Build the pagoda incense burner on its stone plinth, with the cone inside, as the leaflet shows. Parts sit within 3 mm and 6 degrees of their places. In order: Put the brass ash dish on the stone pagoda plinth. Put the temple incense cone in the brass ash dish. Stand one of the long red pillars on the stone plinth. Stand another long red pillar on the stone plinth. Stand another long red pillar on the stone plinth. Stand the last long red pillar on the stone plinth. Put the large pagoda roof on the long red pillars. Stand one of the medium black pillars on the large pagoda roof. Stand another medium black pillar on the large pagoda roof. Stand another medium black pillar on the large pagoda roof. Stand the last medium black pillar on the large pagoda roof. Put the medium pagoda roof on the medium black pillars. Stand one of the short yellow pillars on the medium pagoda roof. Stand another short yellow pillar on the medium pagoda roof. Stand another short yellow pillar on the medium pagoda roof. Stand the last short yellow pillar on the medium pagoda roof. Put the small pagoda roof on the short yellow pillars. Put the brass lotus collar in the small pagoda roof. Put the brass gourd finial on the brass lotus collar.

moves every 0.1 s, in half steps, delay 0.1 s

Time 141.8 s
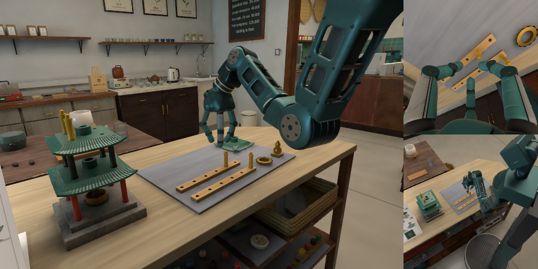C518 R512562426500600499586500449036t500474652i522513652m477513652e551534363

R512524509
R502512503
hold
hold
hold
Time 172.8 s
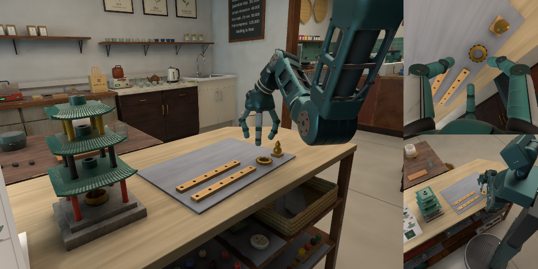C518 R546566438499600500571500429072t500456652i538522653m461522652e560533366

R518556503
R503544501
R497528499
R499512498
R500504500
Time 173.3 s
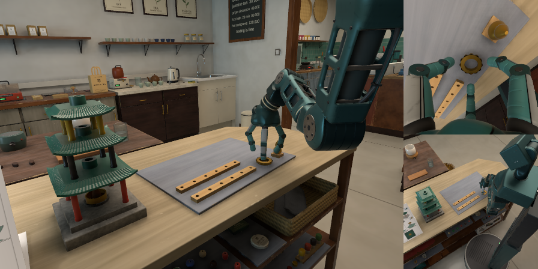C518 R550577439500600500568500427072t500456652i538522653m461522652e562535361

R500500500500502500500
hold
hold
hold
R500514500t500505500i496497500m504497500
R502530499
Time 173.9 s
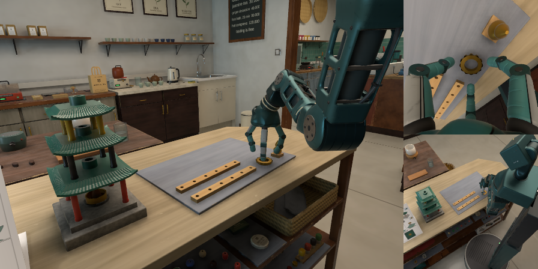C518 R550578439500600500568500426072t500456652i538522653m461522652e562535361

R502536499t500505500i496497500m504497500
R500530500t500505500i495497500m504497500
R500518500t500505500m504497500
Rt500505500i495497500m504497500
Rt500505500i495497500m504497500
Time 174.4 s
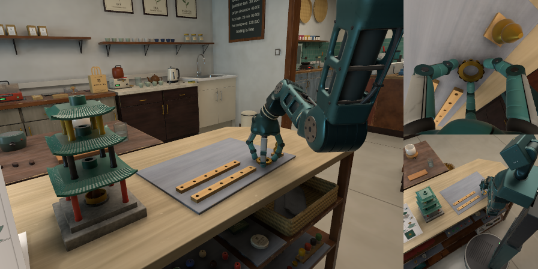C518 R550584439500600500568500426056t500465652i532518653m468518653e562535360

Rt500505500m504497500
Rt500501500i499500500m501500500
Rt500505499i493496498m507496498
R500498500t500510497i487492495m513492495
R499486498t500514495i482490493m518490493
R495470499500498500500
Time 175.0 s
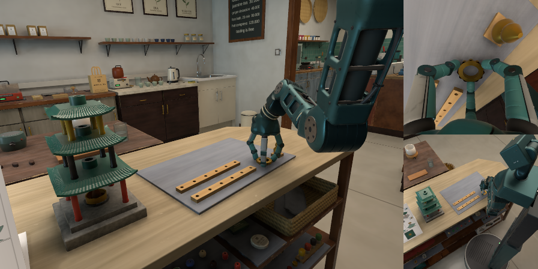C518 R550584438500600500568500426049t500468653i528516652m471517652e562535360

R477454497500494500500
R458442495500490500500
R434434490500484500500t500512496
R417430486500480500500
R407430480500478500500
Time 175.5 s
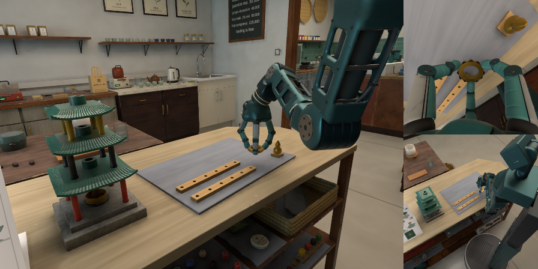C518 R540571437500600500574500432048t500468652i528516652m471517652e560534362

R405432477500478500500
R404432475498476501500
R405434472498476501500
R405436468498478501500
R404438466500478500500
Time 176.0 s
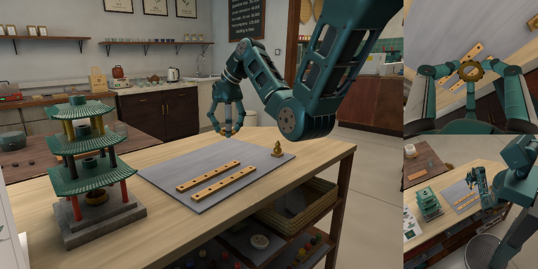C518 R516554431500600500586500449048t500468652i528516652m471517652e551531369

R404440463498476501500
R404440459498476501500
R406440455498478501500
R407442452500478500500
R409444451500478500500
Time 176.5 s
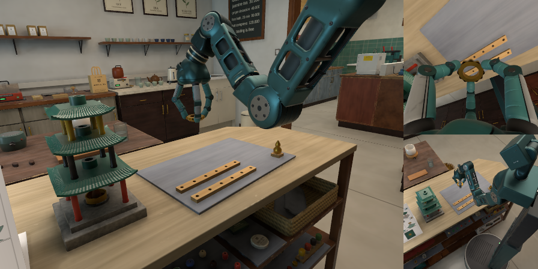C518 R491538421500600500594500467048t500468652i528516652m471517652e537526375

R410444449498478501500
R409444444498480501500
R412444441501480502500
R412446438501480502500
R416448436498480501500
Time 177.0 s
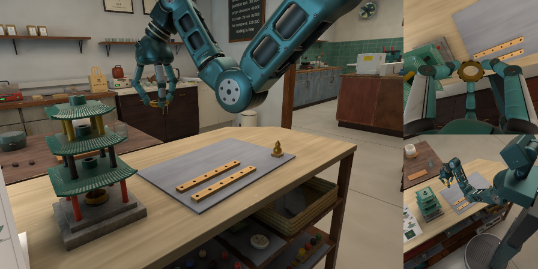C518 R467524408500600501599500485048t500468652i528516652m471517652e520517376

R417450433498480501500
R417450430500480500500
R418452428501482502500
R421454426499482503500
R428462424498482501500
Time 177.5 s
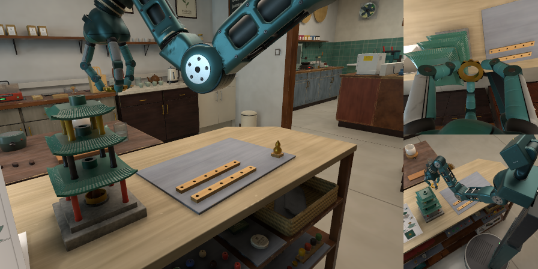C518 R446512390500600500600500503048t500468652i528516652m471517652e503505371

R437470428500484500500
R451488445500488500500
R469504463
R485512483499496503500
R497512495499498503500
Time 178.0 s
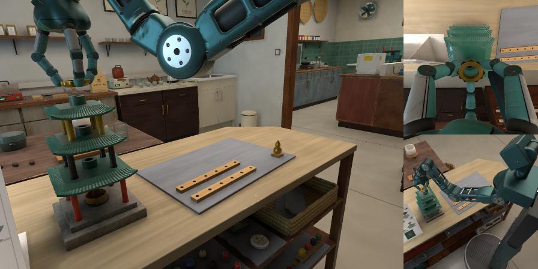C518 R432508376501600500599499513048t500468652i528516652m471517652e493497363

R501508502
hold
Ri483492494
Ri483492494
Ri483492494
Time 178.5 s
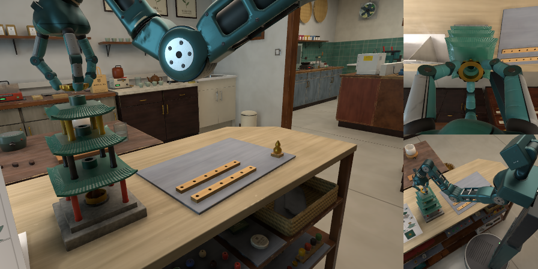C518 R432510376500600500599500514048t500468652i528516652m471517652e494498363

R501502502i483492494
R501506502i483492494
R501510502i483492494
R500512500i483492494
R500512500i483492494
R500512500i483492494
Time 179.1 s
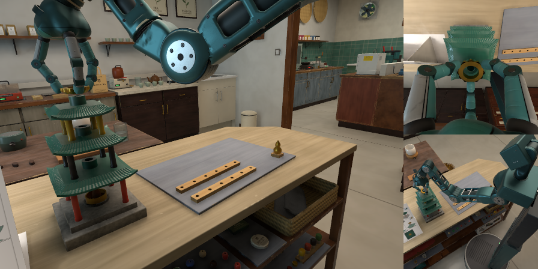C518 R432511376500600500599500514048t500468652i528516652m471517652e495500363

R500514500i483492494
R500514500i483492494
R500512500i483492494
R500512500i483492494
R502514499i483492494
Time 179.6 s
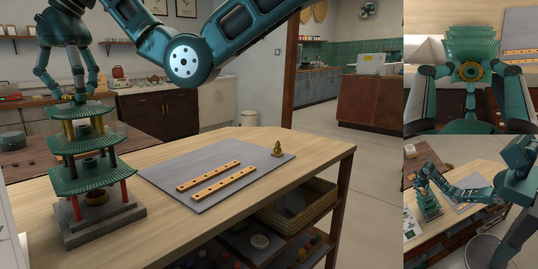C518 R432515376500600500599500514048t500468652i528516652m471517652e496501362

R502512499i483492494
R500506500i483492494
Ri483492494
Ri483492494
Ri483492494
R500502500t500509497i487494496m513493496
R500500500t500503499i495498499m505497499
Rt500499500i501500500m499500500
Rt500499500i501501500m499501500
Rt500498500i502501500m498501500
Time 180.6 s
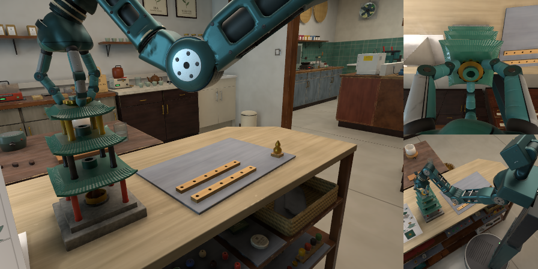C518 R432517376500600500599500514051t500467652i529517653m470518653e497503362

R500500500t500498500i502501500m498501500
Rt500495500i505503500m496502500
Ri505503500m496502500
Ri503502500m498501500
R500498500t500503500i497498500m503498500
R500484500t500510500i491495500m509495500
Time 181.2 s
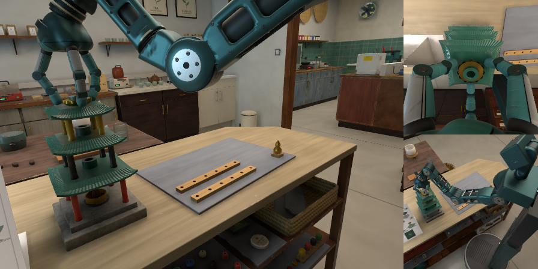C518 R432517376500600500599500514062t500461652i534520653m465520653e497503362

R501468502t500502499i497498499m503498499
R510458513500502500500t500506498i491495497m509495497
R521460527500506500500t500511497i486492495m514492495
R539474551500512500500t500515496i483490494m517490494
R555492570500518500500t500499502i502501502m498501502
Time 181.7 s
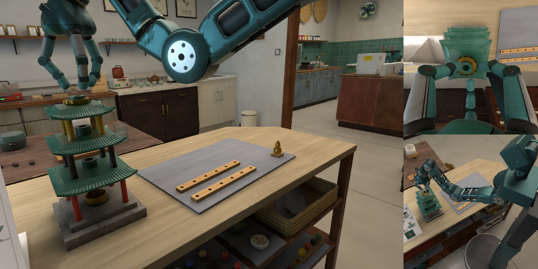C518 R435509380499600500599501511032t500474650i520512649m479512649e495499364

R567510583499520498500t500496502i504502503m496502503
R573520585499522498500t500493503i509505504m492505504
R576524583502522499500t500498501
R578528577502522499500i503502501
R580532573500522500500
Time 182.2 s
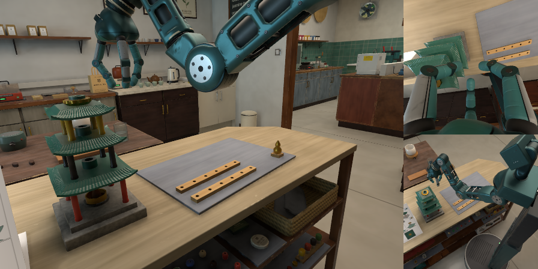C518 R453512400499600500600501492038t500472652i523514652m477514652e505505375

R582534572499522498500
R584534571499524498500
R584536569502524499500
R587538565502524499500
R587538561502524499500
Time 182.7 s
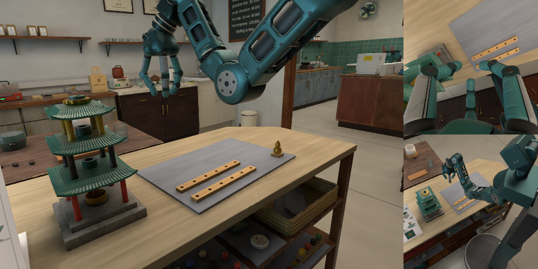C518 R475522418499600500596500472039t500472652i524514652m476514652e520513381

R587540558500524500500
R591540556500524500500
R592542555499524498500
R593542552501524497500
R593544548502526499500
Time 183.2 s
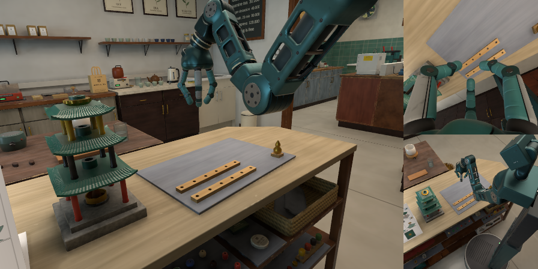C518 R498532432500600499588500452039t500472652i524514652m476514652e535520383

R595544544502526499500
R596544541500524500500
R596546541500524500500
R597548538502526499500
R597548536502526499500
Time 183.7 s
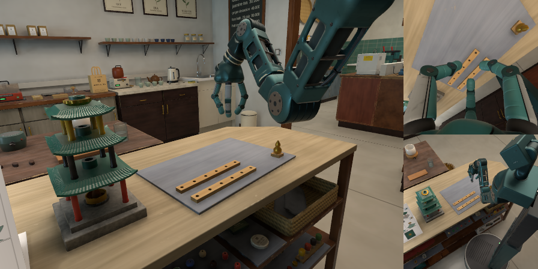C518 R523543443499600500575500434039t500472652i524514652m476514652e549525381

R599548530501524497500
R600548527499524498500
R598552524500524500500
R597552522502524499500
R593554520502522499500
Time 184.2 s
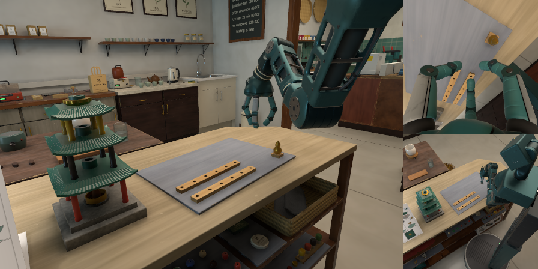C518 R548556450499600499559500419039t500472652i524514652m476514652e560528378

R585550515502520499500
R563544509502514499500
R542536505502510499500
R520526502
R507516500
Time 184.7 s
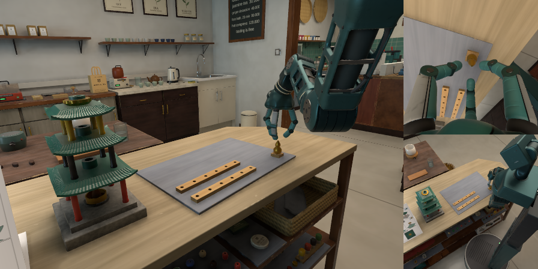C518 R566568453499600500547500412039t500472652i524514652m476514652e566530375

R500506500
R500502500
hold
R500500500
R500502500t500503500i498499500m501499500
R498514501t500505500i496498500m503498500
R497528499
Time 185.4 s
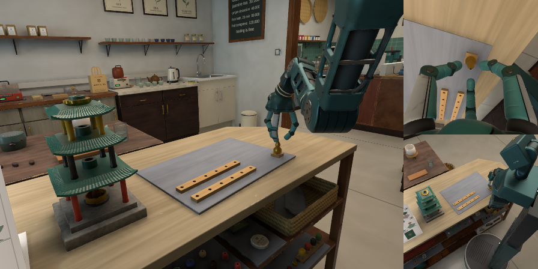C518 R566569453500600500547500412039t500472652i524514652m476514652e566530374

R497534499t500505500i496498500m503498500
R500534500t500505500i496498500m503498500
R500526500t500505500i496498500m503498500
R502518499t500505500i496498500m503498500
R500508500t500505500i496498500m503498500
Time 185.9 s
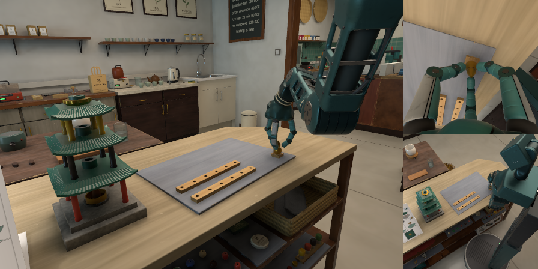C518 R566577453500600500547500412026t500480652i518511652m481511652e566531373

R500504500t500505500i496498500m503498500
Rt500505500i496498500m503498500
Rt500499500i498499500m503498500
Ri501500500m504498501
Rt500502499i498499499m501500500
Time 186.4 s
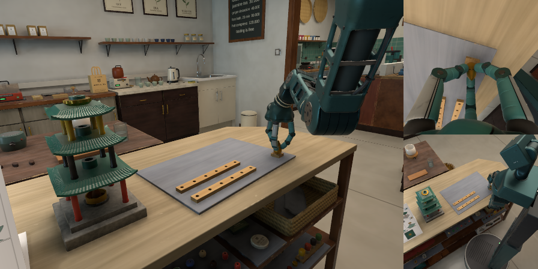C518 R566578453500600500547500412017t500485653i515509653m485509652e566531372

R500498500t500507498i493496497m505497497
R500486500t500508497i491495496m506497496
R500472500
R490458499500498500500t500507497i491495495m507496496
R477450497500496500500i490495495m508495496
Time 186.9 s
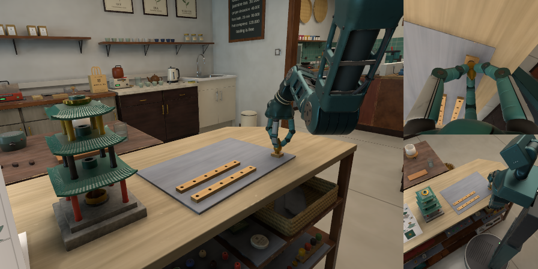C518 R565574453500600500547500412014t500487652i514508652m486508652e566531373

R452444493500490500500t500508496i489494494m509495495
R428442489500484500500t500509496i488494494m511494494
R411442483499480498500i487493493m512494494
R403442481497478499500t500510495i486493492m513493493
R400442475498476501500i485493492m513493493
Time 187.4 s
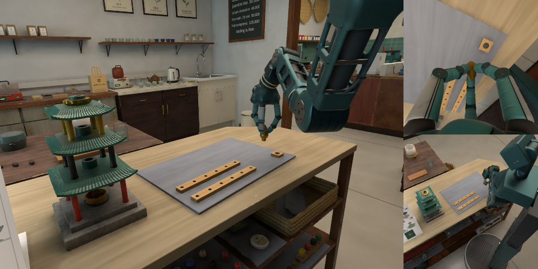C518 R550560450501600500557500418013t500487652i514508652m486508652e562530375

R400444473499476503500i485493492m513493493
R401446470500476500500
R400448468500476500500i485493492m513493493
R400450464498476501500t500510495i485493492m513494493
R401450461498476501500i485493492m513494493
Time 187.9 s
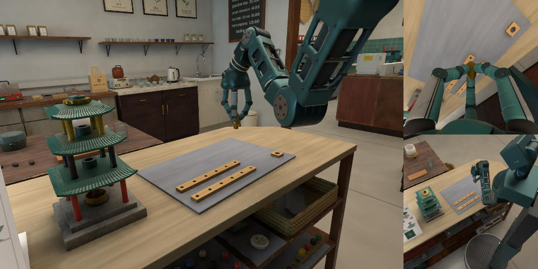C518 R524546443501600501574500432013t500488652i513508652m486508652e552527379

R404450459498476501500i485493492m513494493
R405452456501476502500i485494492m512494493
R405452453501476502500i485494492m513494493
R405452449498476501500i485494492m513494493
R406452446498476501500i485494492m513494493
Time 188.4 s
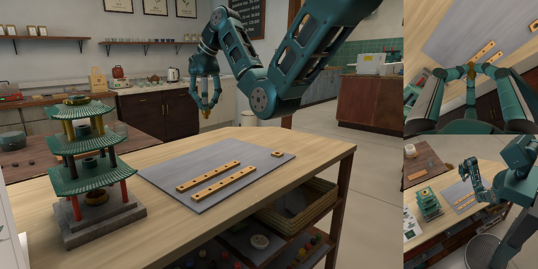C518 R499534432500600501586500450013t500488652i513508652m486508652e539523381

R408454445498476501500i485494492m513494493
R410454442500478500500i485494492m513494494
R411454439500478500500i485494492m513494494
R413454435500478500500i484494492m513494493
R415454434498476501500i484494492m513494493
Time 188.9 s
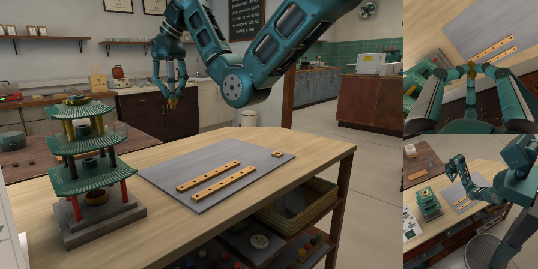C518 R475522418501600500595500468013t500488652i513508652m486508652e523515381

R416456431498478501500i484495492m513494493
R418456428498478501500i484495492m513495493
R421458426500478500500i484495492m513495493
R423458424501478502500i484495492m513495493
R424458422501480502500i484495492m513495494
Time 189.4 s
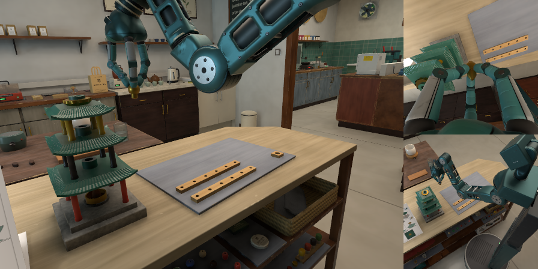C518 R454511400501600500599499488013t500488652i514508652m486508652e507506376

R426458418498480501500i484495492m513495494
R432464419498480501500i484495492m513495494
R439468424498482501500i484495492m513495493
R455480439501486502500i484495492m513495493
R466490455501490502500i484495492m513495493
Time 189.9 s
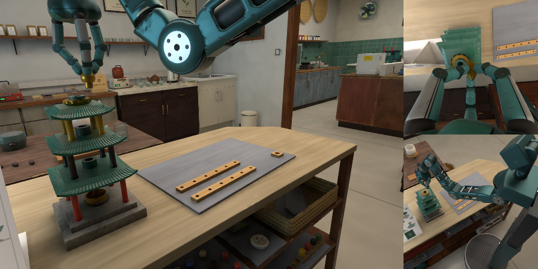C518 R436502381501600500600499505013t500488652i513508652m486508652e493495367

R483504475i483495491m513495493
R493508492i483495491m513495493
Ri483495491m513495493
Ri483496491m513495493
Ri483496491m513495493
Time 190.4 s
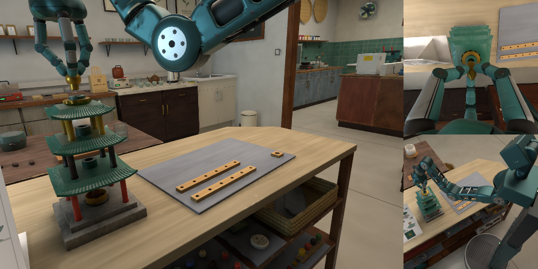C518 R432503376500600500600500508013t500488652i513508652m486508652e491494363

Ri483496491m513495493
R502500499i483496491m513495493
R502504499i483496491m513495493
R499508498i483496491m513495493
R499510498i483496491m513495493
R499510498i483496491m513495493
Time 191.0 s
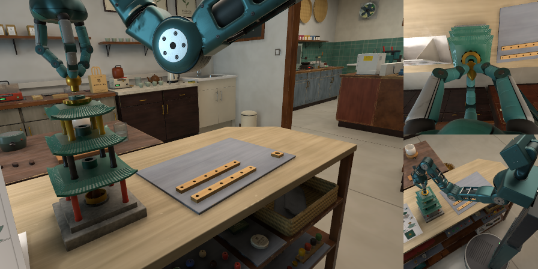C518 R432504376500600500600500508013t500488652i513508652m486508652e492495363

R500512500i483496491m513495493
R500514500i483496491m513495493
R500514500i483496491m513495493
R500512500i483496491m513495493
R500514500i483496491m513495493
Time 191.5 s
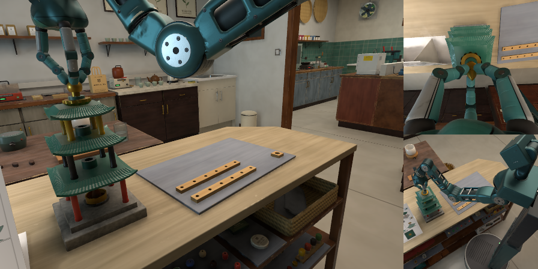C518 R432507376500600500600500508013t500488652i513508652m486508652e493497362

R500514500i483496492m513496494
Ri483496492m513496494
Rt499509495i483496491m512496494
Rt499509495i483496491m512496494
Rt499509495i483496491m512496494
Rt500507497i487496494m509497496
Rt500502499i495499498m503499499
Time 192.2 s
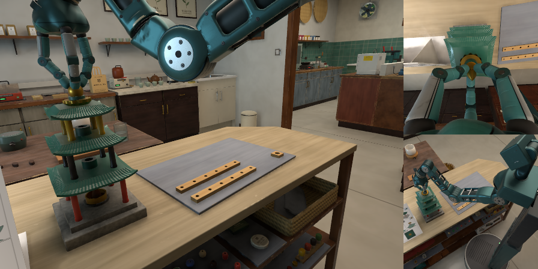C518 R432509376500600500600500508013t500488652i513508652m486508652e494498362

R500500500t500499500i501500500m499500500
Rt500499500i501501500m499501500
Rt500498500i502501500m498501500
Rt500498500i502501500m498501500
Rt500493500i505503500m495503500
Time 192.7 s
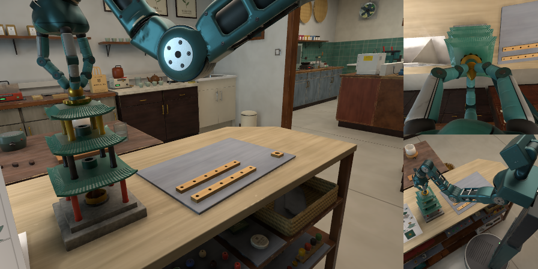C518 R432509376500600500600500508017t500485652i515509652m484509652e494498362

Rt500488500i508505500m491505500
Rm494504500
hold
R500496500
R500482500t500494500i506503500m495503500
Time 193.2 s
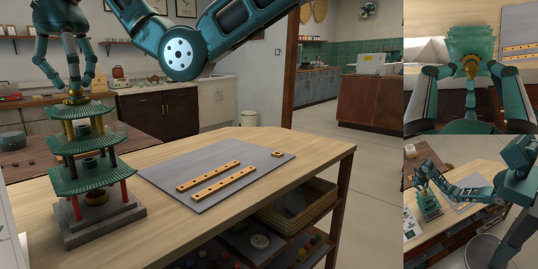C518 R432509376500600500600500508037t500473652i523513652m477513652e494498362

R500464500t500488500i510506500m490506500
R501450502t500485500i513508500m487508500
R504444507500502500500
R515456530500506500500
R526474557500512500500
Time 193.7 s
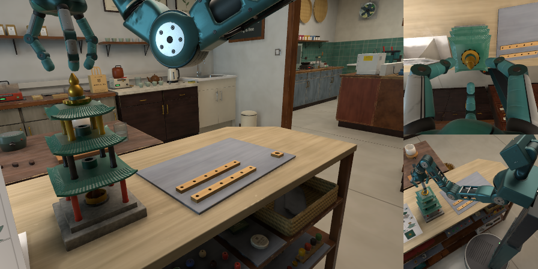C518 R433499377500600500600500507067t500458652i536521652m464521652e490493363

R539492582500520500500
R546504598499524498500
R551514607499526498500
R551518607500524500500
R547522600500524500500
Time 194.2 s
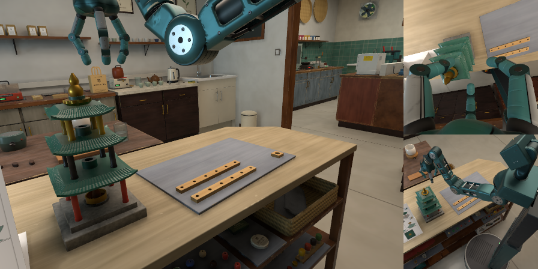C518 R444498400500600500599500488070t500457652i537522652m463522652e495492375

R543522589500522500500
R533518569502516499500
R524512549502510499500
R510506524502506499500
R502502508
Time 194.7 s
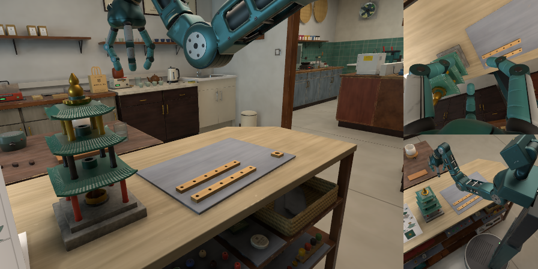C518 R453503418500600500597500474070t500457652i538522652m463522652e504494385

hold
hold
hold
hold
hold
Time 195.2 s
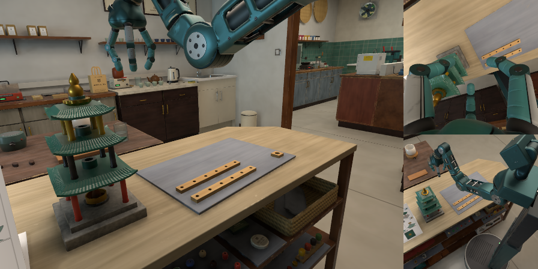C518 R453503418501600500596500473070t500457652i538522652m463522652e504494385

hold
hold
hold
hold
hold
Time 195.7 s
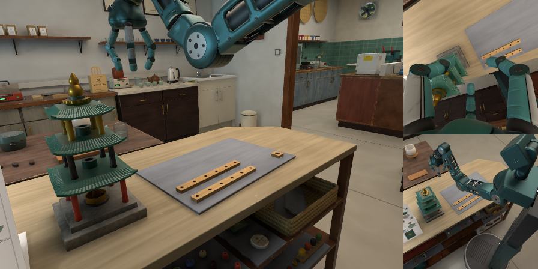C518 R453503418501600500596500473070t500457652i538522652m463522652e504494385

done
